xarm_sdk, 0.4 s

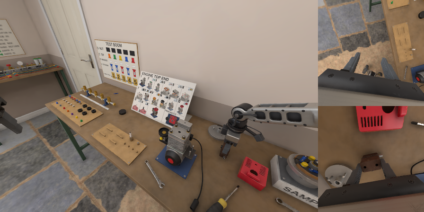R 452 -396 53, 0 0 -100, -74 68 0, 53. L 409 361 313, 28 11 -95, 32 -95 -1, 62. Base. Camera 128 -14 542, 82 -13 -55, -16 -99 0
right.set_servo_cartesian([451.5, -395.7, 53.2, -179.9, 0.0, -132.5])
right.set_gripper_position(412)
left.set_servo_cartesian([409.5, 361.1, 312.9, -179.1, -17.3, 18.3])
left.set_gripper_position(478)
base.move(0.0, 0.0, 0.0)

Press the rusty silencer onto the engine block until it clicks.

right.set_servo_cartesian([451.6, -395.7, 64.1, -179.9, 0.1, -132.0])
right.set_gripper_position(329)
left.set_servo_cartesian([409.6, 361.2, 312.8, -179.1, -17.3, 18.3])
